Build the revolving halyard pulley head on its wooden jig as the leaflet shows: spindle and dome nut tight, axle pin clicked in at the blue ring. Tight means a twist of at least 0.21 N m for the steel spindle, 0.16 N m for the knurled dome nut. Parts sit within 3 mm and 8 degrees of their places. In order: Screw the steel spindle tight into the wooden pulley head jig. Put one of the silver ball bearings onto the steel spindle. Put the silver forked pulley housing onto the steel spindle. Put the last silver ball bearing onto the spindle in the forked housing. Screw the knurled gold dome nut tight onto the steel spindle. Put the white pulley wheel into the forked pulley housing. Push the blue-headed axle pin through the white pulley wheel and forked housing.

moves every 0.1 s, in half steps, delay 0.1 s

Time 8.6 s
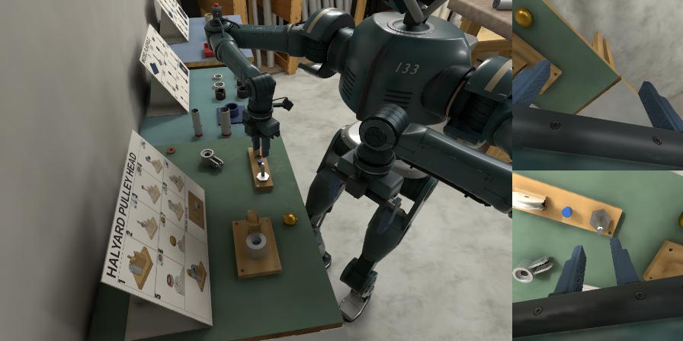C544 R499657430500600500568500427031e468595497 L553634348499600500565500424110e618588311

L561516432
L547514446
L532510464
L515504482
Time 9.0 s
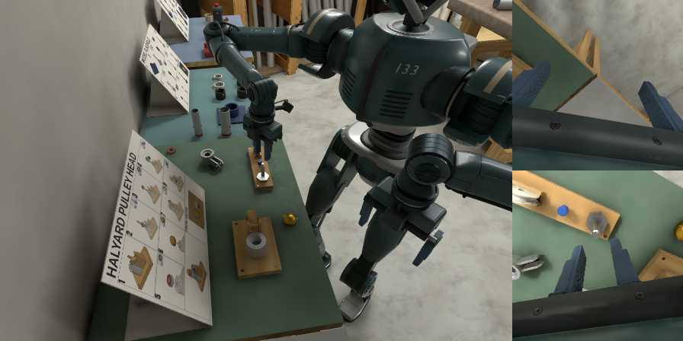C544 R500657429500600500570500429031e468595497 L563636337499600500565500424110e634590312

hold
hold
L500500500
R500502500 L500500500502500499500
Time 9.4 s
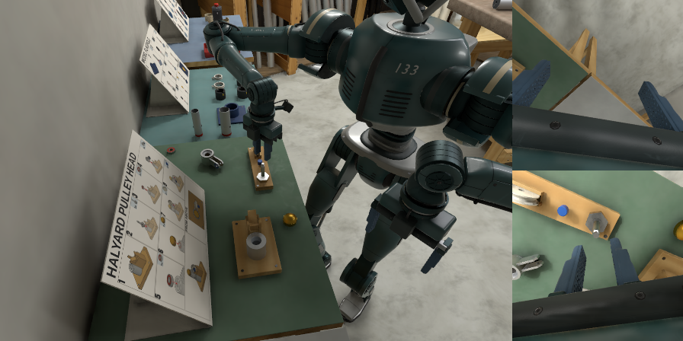C544 R500657429500600500570500428031e468595497 L564637335500600499565500424110e635590313

R501520502500498500500
R501540504
R501552504
R501556504
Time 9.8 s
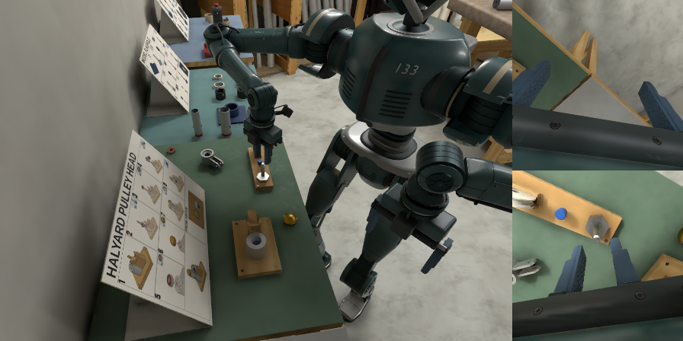C544 R500666430500600500570500429031e468599497 L564637335500600500565500424110e635590313

R501550502e499512498
R500540500
R500524500
hold
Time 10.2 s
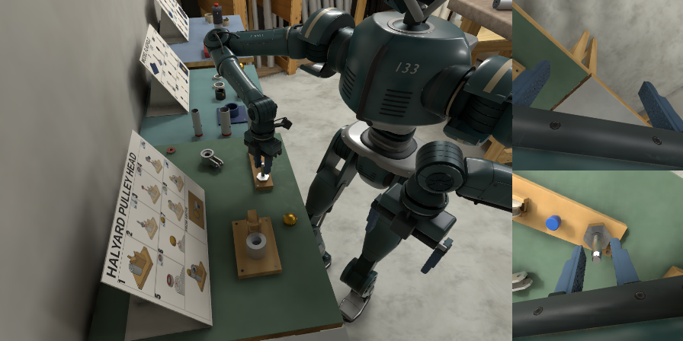C544 R500674430500600500570500429031e468601495 L564637335500600500565500424110e635590313

hold
hold
R500498500498500501469
hold
R500500500
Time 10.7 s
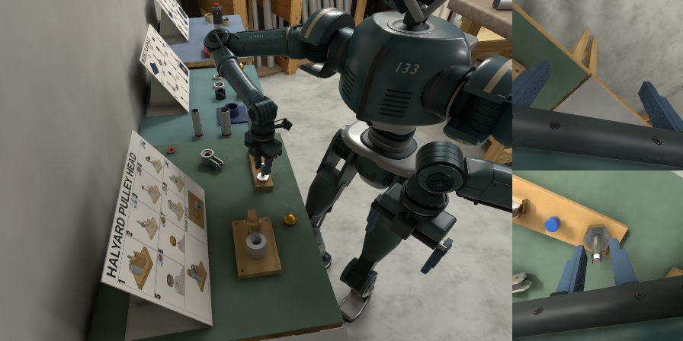C544 R500673430499600500570500429015e468601496 L564637335500600500565500424110e635590313

hold
hold
hold
R500490500502494499500
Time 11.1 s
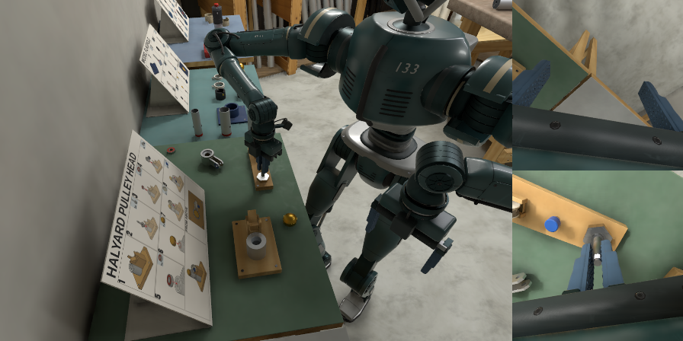C544 R500673430500600500571500429011e468601496 L564637335500600500565500424110e635590313

R500470500501482497500
R499448484499468498500
R496434457500454500500
R493436431500444500500
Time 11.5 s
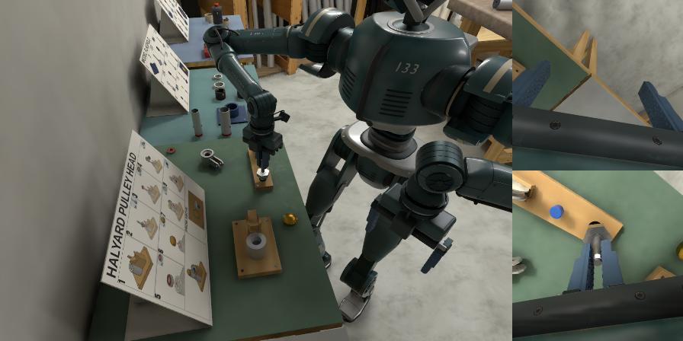C544 R500664426500600500585500447011e467597493 L564636335500600500565500424110e635590313

R492446410500440500500
R490454400498442501500
R491458395498442501500
R491454401500448500500
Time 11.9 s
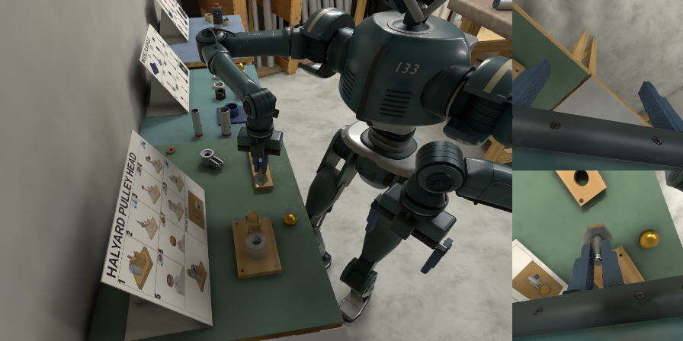C544 R498652402500600500600500494011e465593472 L564637335500600500565500424110e635590313

R493444412500458500500
R493454412497474499500
R493484401498488501500e519486415
R492504391
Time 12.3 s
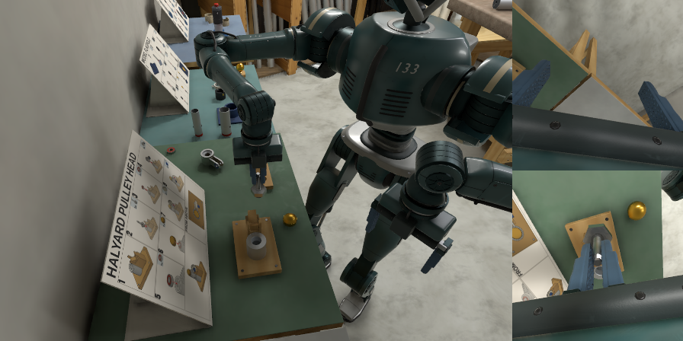C544 R496645385501600500599499510011e468589454 L564637335500600500565500424110e635590313

R491510389
R492510403
R494508428
R496504457498502501500
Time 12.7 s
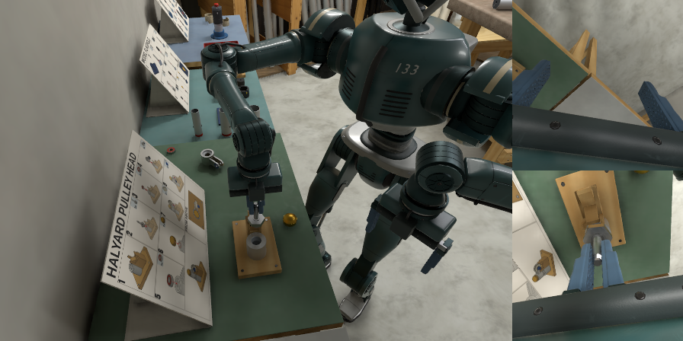C544 R495647364501600501599499511011e475590436 L564637335500600500565500424110e635590313

R496502482
hold
hold
hold
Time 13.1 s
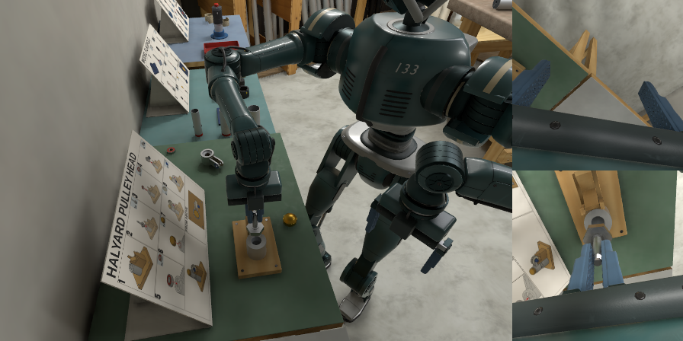C544 R494647362500600500599500510011e476590435 L564637335500600500565500424110e635590313

R501516502
R503532503
R501540504
R501536502
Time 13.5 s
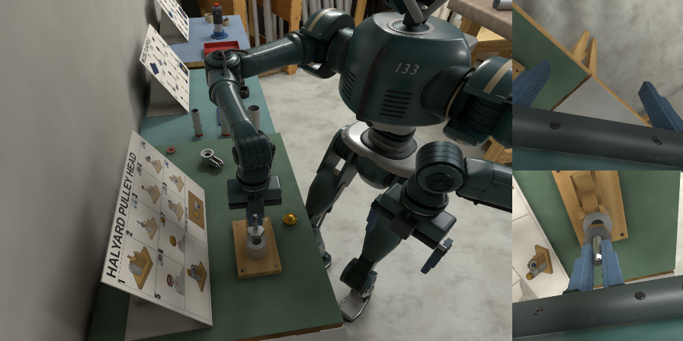C544 R495653362500600500599500510011e476593435 L564637335500600500565500424110e635590313

R501526502
R502518499
R500514500
R500510500
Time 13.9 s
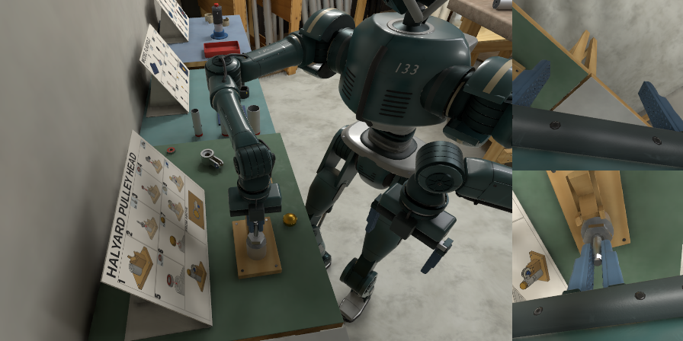C544 R495658363500600500599500510011e476596435 L564637335500600500565500424110e635590313

R500506500
R500502500500506500500
R500502500500546500500
R499502498500588500500
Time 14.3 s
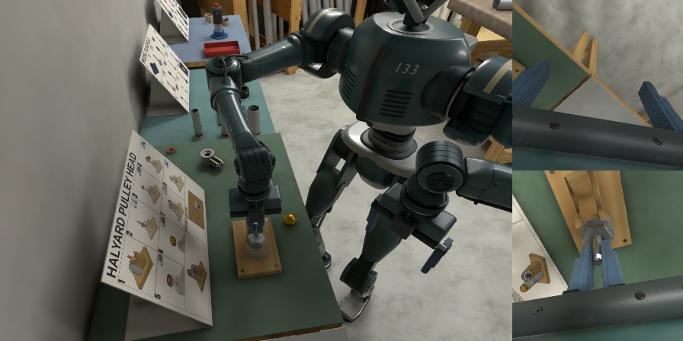C544 R495658363500600500599500487011e476596435 L564637335500600500565500424110e635590313

R499502498498608501500
R499502498498610501500
R499502498500610500500
R499502498501612502500
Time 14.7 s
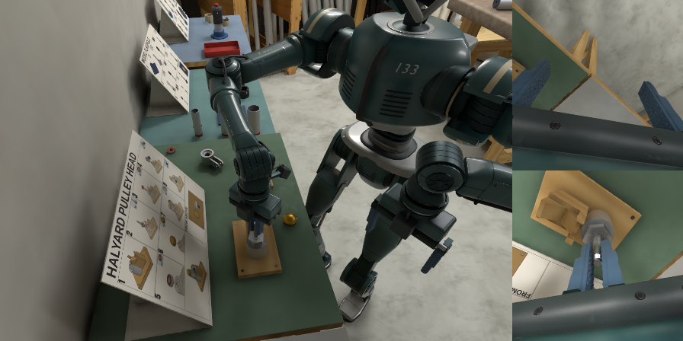C544 R495658363500600500557499418011e476596435 L564637335500600500565500424110e635590313

R500502500501612502500
R498502501501612502500
R498502501501612502500
R500502500501612502500
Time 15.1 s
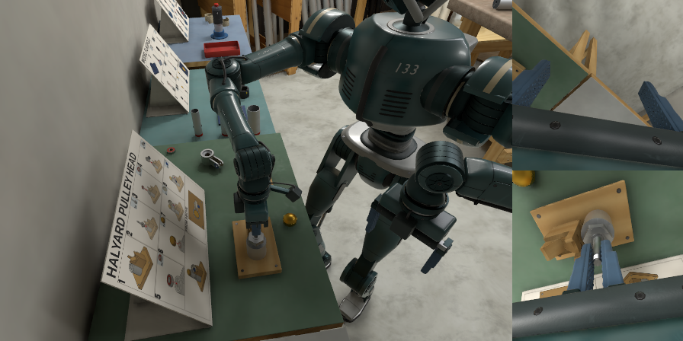C544 R495658363500600499477500403011e476597435 L564637335500600500565500424110e635590313

R500502500501612502500
R500502500501612502500
R500502500501610502500
R500502500501610502500e501496497
